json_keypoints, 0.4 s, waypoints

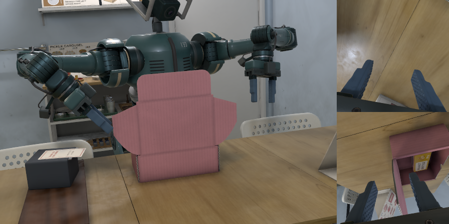R 510 -403 170, 19 63 -75, -96 28 -1, 50. L 483 138 159, 19 -17 -97, 6 98 -16, 60. Base. Camera 1428 -696 398, -87 45 -21, 47 88 -6
{"right": {"points": [487.4, -478.6, 260.2, 543.5, -412.4, 170.1, 475.8, -393.1, 169.7]}, "left": {"points": [459.3, 158.2, 274.7, 484.9, 177.0, 152.2, 480.3, 98.1, 165.4]}, "base": [0.0, 0.0, 0.000]}

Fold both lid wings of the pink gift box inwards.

{"right": {"points": [491.8, -473.2, 260.3, 547.7, -407.1, 170.1, 480.0, -388.0, 169.6]}, "left": {"points": [459.5, 158.1, 274.5, 485.0, 176.9, 152.0, 480.3, 98.0, 165.1]}, "base": [0.1, 0.0, -0.006]}
